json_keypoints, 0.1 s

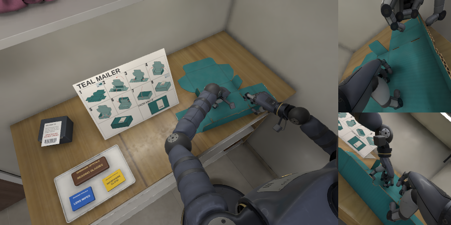R 461 -234 75, 47 17 -86, 81 30 50, 29, tips 15 17 107, 16 78 108, 6 43 75, -10 40 66, -21 39 60. L 560 -157 -1, 1 -1 -100, -37 93 -1, 29, tips 16 -17 107, 16 -78 108, 6 -43 74, -10 -40 66, -22 -39 59. Base. Camera 145 311 870, 47 -19 -86, -39 -92 -1
{"right": {"points": [404.6, -254.5, 178.3, 441.7, -241.5, 62.4, 481.2, -226.6, 87.0], "thumb": [14.9, 16.7, 106.6], "index": [16.0, 77.6, 107.8], "middle": [6.2, 43.5, 74.6], "ring": [-9.8, 40.4, 65.8], "little": [-21.5, 39.2, 59.6]}, "left": {"points": [559.6, -156.1, 119.2, 551.1, -134.3, -1.1, 569.3, -180.0, -0.5], "thumb": [15.6, -16.5, 106.6], "index": [15.9, -78.1, 107.6], "middle": [5.9, -43.2, 73.9], "ring": [-9.8, -40.0, 66.1], "little": [-21.5, -39.0, 59.5]}, "base": [0.0, 0.0, 0.000]}

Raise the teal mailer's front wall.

{"right": {"points": [394.5, -272.2, 178.8, 429.2, -253.0, 62.9, 465.8, -232.2, 87.6], "thumb": [14.7, 16.3, 106.4], "index": [15.5, 77.7, 107.2], "middle": [6.2, 43.5, 74.7], "ring": [-10.2, 40.4, 65.7], "little": [-21.3, 39.2, 59.7]}, "left": {"points": [558.0, -153.8, 100.8, 547.6, -129.4, -19.3, 567.4, -179.2, -19.2], "thumb": [18.6, -11.8, 107.5], "index": [15.8, -78.7, 108.9], "middle": [5.9, -43.2, 74.0], "ring": [-9.8, -40.1, 65.6], "little": [-21.3, -39.0, 59.5]}}
